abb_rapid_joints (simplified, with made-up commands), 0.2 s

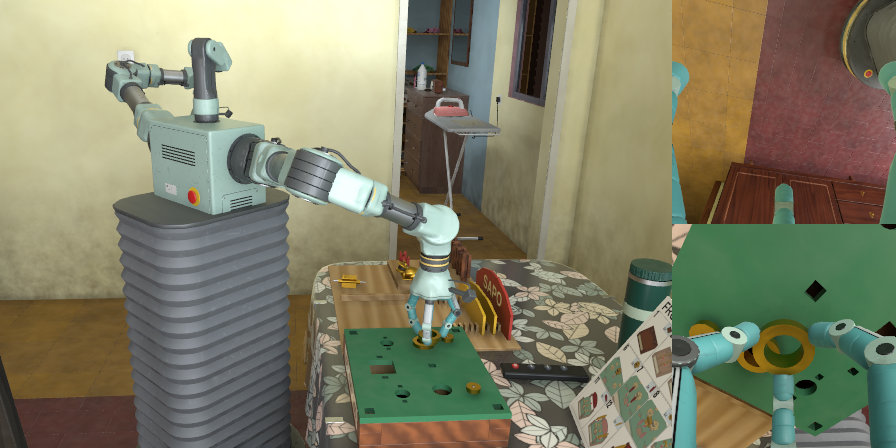R joints 72 123 -99 101 -106 76 -12, 92 -669 132, 0 0 -100, -84 55 0, 42, tips 0 -29 146, 25 15 146, -25 14 146. L joints -5 115 6 103 -97 102 -107, 361 502 339, 0 0 -100, 0 -100 0, 142, tips 0 82 147, 71 -41 147, -71 -41 147. Torso joints 370. Base. Camera -886 -1298 737, 70 65 -30, 68 -73 1
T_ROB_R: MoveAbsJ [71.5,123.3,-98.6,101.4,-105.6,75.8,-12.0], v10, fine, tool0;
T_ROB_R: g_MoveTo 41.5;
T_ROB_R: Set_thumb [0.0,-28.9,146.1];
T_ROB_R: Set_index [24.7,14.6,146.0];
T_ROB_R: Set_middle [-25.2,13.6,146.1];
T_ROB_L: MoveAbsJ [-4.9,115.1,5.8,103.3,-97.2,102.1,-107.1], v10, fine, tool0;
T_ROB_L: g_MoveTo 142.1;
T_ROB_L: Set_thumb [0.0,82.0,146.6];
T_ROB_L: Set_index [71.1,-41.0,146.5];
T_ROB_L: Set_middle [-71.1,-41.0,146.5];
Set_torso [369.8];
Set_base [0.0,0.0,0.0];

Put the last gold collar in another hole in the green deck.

T_ROB_R: MoveAbsJ [72.3,124.0,-102.2,86.2,-98.4,75.5,-30.3], v400, fine, tool0;
T_ROB_R: g_MoveTo 26.6;
T_ROB_R: Set_thumb [0.0,-16.8,141.6];
T_ROB_R: Set_index [10.7,4.6,140.0];
T_ROB_R: Set_middle [-10.2,5.6,140.1];
T_ROB_L: MoveAbsJ [-5.1,115.1,5.8,103.3,-97.2,102.0,-107.0], v10, fine, tool0;
